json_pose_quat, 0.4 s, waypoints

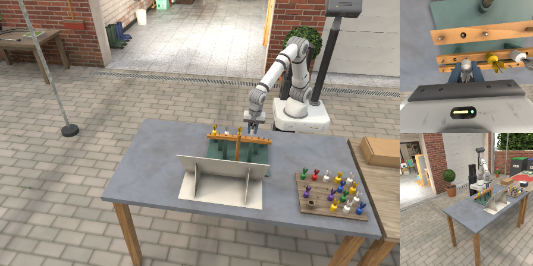R 472 -322 179, -1 0 -100, -6 -100 0, 25. Base. Camera 1704 -464 1126, -78 -10 -62, -11 99 -1
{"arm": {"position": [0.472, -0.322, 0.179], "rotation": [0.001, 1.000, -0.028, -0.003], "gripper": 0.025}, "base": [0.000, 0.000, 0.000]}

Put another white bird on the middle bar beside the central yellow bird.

{"arm": {"position": [0.473, -0.321, 0.149], "rotation": [-0.004, 1.000, -0.028, 0.001], "gripper": 0.017}}
